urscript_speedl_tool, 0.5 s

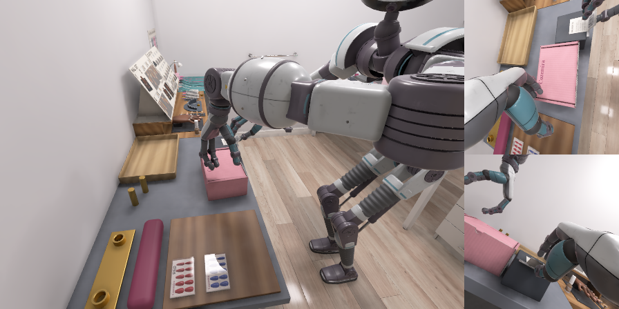R 24 472 912, -72 67 -17, -65 -74 -15, 23, tips 22 36 153, 30 79 155, 6 79 154. L -25 412 606, 31 87 -38, 71 -48 -51, 81, tips 22 -7 153, 30 -108 155, 6 -109 154. Base. Camera 1375, 0 54 84, 100 0 0

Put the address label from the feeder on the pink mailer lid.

speedl(in_tool([0.001, -0.013, -0.001, 0.01, 0.00, 0.00]), a=5) # right
rq_move(246) # right
set_thumb([0.000, 0.012, 0.000]) # right
set_index([0.000, -0.018, 0.000]) # right
set_middle([0.000, -0.014, 0.000]) # right
speedl(in_tool([0.000, 0.000, 0.000, 0.00, 0.00, 0.00]), a=5) # left
rq_move(81) # left
set_thumb([0.000, 0.000, 0.000]) # left
set_index([0.000, 0.000, 0.000]) # left
set_middle([0.000, 0.000, 0.000]) # left
set_base([0.000, 0.000, 0.000])
